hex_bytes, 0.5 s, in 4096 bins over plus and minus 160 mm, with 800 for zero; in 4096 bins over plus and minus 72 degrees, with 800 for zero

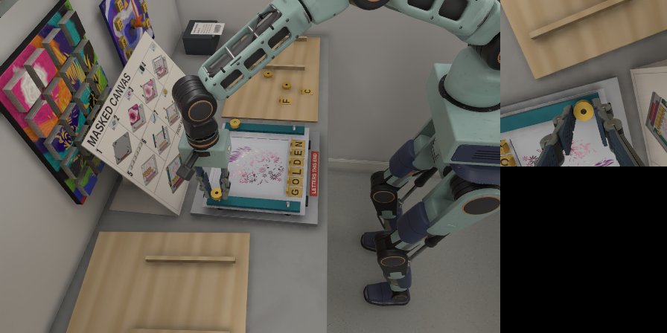R -124 706 490, 0 100 -1, -99 1 14, 29. Base. Camera 799, -5 78 62, 100 6 0

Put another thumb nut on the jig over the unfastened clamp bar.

7F28008798027EC7FFDBE800800800
